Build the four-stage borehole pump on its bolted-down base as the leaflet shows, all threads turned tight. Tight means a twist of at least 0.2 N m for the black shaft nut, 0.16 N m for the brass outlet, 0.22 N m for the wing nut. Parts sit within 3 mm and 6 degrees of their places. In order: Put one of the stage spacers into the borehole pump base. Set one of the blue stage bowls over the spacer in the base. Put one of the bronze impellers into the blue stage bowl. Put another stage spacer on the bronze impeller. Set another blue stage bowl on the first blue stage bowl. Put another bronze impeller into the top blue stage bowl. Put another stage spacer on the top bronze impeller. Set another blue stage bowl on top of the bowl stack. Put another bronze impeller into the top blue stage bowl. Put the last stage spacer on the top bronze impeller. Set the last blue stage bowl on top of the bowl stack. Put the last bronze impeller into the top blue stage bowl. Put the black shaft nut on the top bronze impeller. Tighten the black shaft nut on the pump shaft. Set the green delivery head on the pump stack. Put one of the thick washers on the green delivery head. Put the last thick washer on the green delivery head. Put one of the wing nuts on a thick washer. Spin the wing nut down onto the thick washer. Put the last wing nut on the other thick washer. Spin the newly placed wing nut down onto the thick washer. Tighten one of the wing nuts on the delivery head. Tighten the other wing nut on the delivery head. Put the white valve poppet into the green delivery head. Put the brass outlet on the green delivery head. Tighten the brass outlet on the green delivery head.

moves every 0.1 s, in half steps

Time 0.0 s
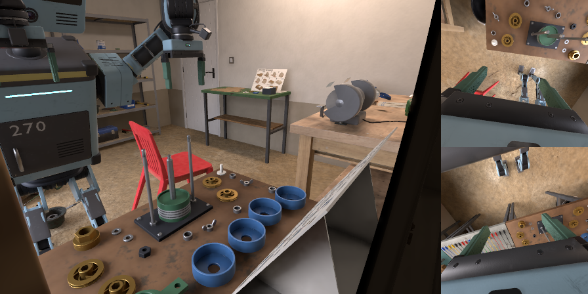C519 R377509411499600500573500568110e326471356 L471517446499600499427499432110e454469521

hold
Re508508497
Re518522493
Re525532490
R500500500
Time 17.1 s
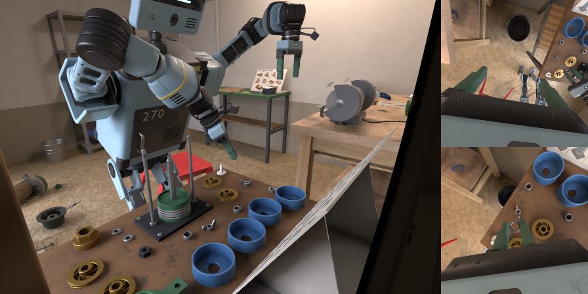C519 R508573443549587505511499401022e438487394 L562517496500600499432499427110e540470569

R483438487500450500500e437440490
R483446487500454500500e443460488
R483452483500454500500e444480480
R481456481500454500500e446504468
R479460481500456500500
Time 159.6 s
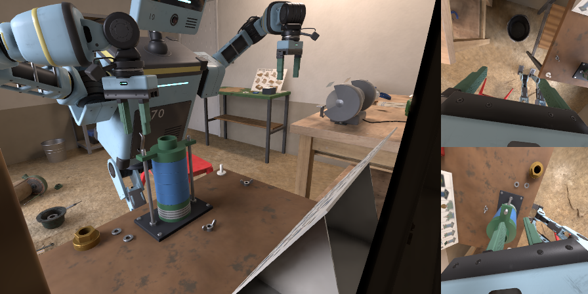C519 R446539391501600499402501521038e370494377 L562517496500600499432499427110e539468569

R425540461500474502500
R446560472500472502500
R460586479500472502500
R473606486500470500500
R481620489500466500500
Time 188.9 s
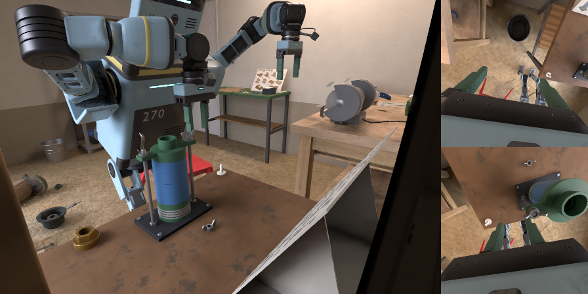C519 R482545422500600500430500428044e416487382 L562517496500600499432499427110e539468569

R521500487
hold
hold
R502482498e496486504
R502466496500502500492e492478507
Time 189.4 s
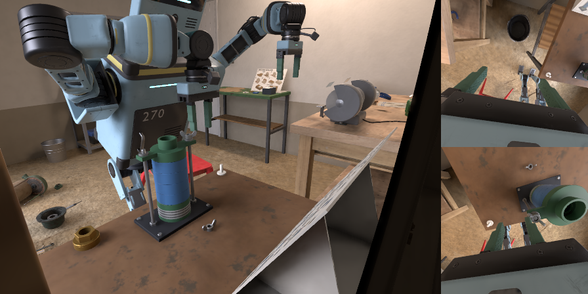C519 R484543421501600500430500429042e417486382 L562517496500600499432499427110e539468569

R501456488502508502500
R500462476504514504500
R505478454504520504500
R508504435506526506500
R512534415513538509500
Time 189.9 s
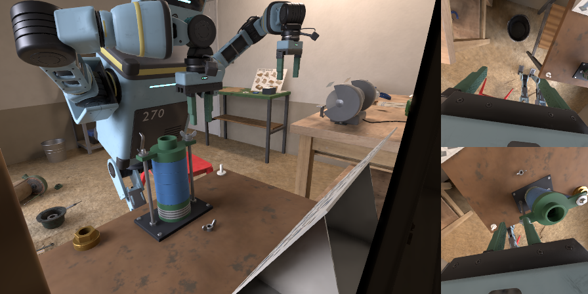C519 R485538409497600506418501442036e414485382 L562517496500600499432499427110e539468569

R513556405517552509500
R512578411519560509500
R511592423521562507500
R510606443522562504500e493560480
R511614457522562502500e487562483
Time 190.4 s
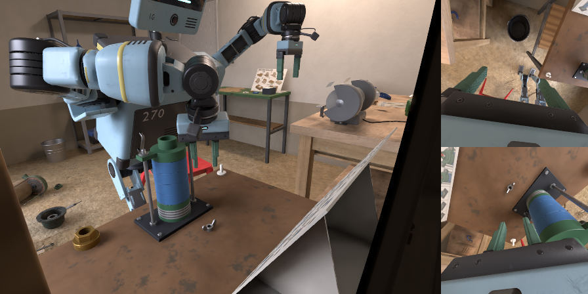C519 R488562389499596527400500495036e413500376 L562517496500600499432499427110e539468569

R510618471520558499500e489562485
R509614481518552497500e485562487
R505602490514540495500
R504586496510528497500
R502558500506518498500
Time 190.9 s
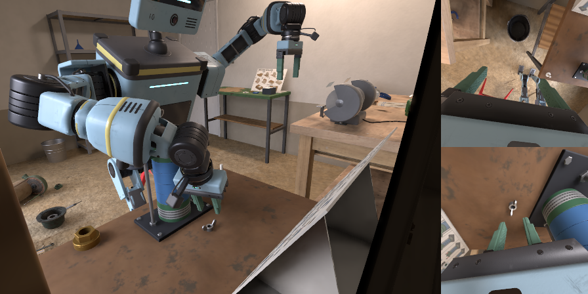C519 R490589386512592538406499533036e410516373 L562517496500600499432499427110e539468569

R502534502502510498500
R500516500
hold
hold
hold
R500510502
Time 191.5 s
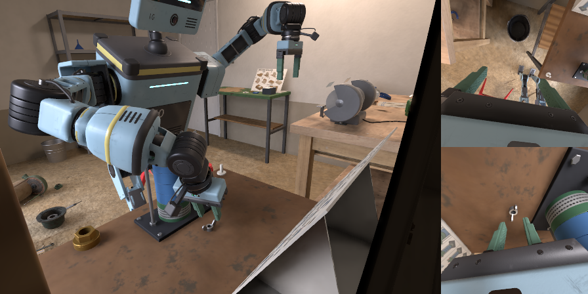C519 R490592386515591538407500536036e409518373 L562517496500600499432499427110e539468569

R498520502
R498528502
R500528500
R500526500
R500520498500500500473
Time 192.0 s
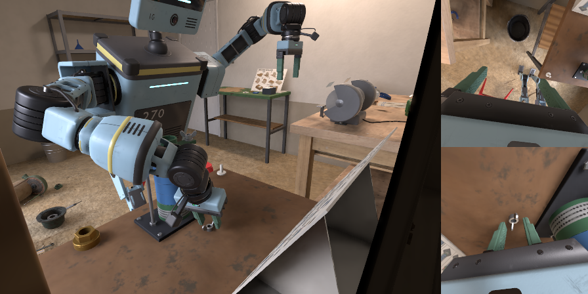C519 R489599386514591538407500536036e410521374 L562517496500600499432499427110e539468569

hold
R500502500
hold
R500498500
R500484500500498500500
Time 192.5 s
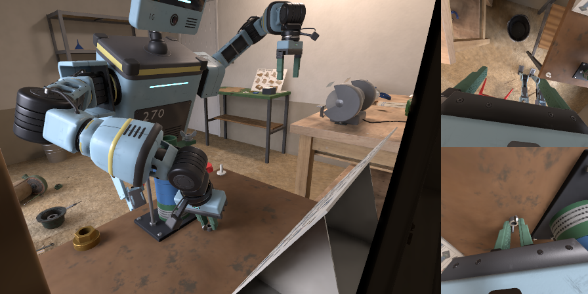C519 R489600386514591538407500536017e410522374 L562517496500600499432499427110e539468569

R500466500500494500500
R498436500500482500500
R494412502500468500500
R488392503500454502500
R484386501500442502500
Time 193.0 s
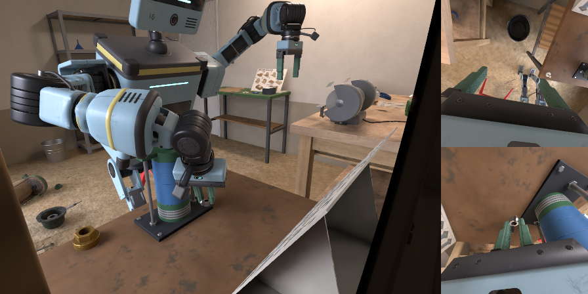C519 R488578386504592540400500508017e411514374 L562517496500600499432499427110e539468569

R480390501500436502500e523450510
R474396502500434502500e519448513
R466402502500436502500
R462404501500436502500
R450412501500434502500
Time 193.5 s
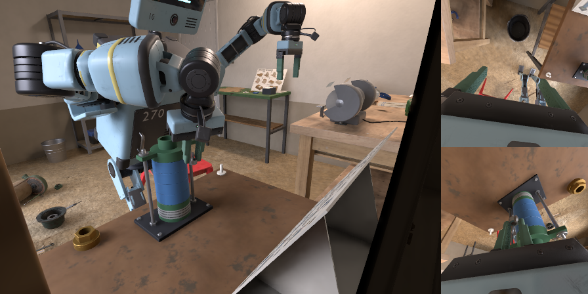C519 R479551386480591535413500450017e414502376 L562517496500600499432499427110e539468569

R438418502500434502500
R422430501500438502500e458446505
R414444502500444502500e442436508
R414464502500452502500e438444508
R426484503500462502500e444468504
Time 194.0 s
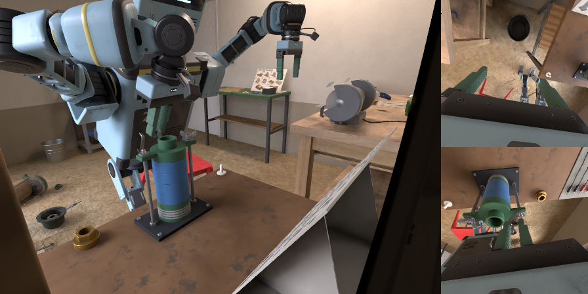C519 R458536387465591520450500413017e402488378 L562517496500600499432499427110e539468569

R444508502500472500500e456494497
R462526501500480500500e468508494
R478530500500488500500
R490524499500492500500
R498514500
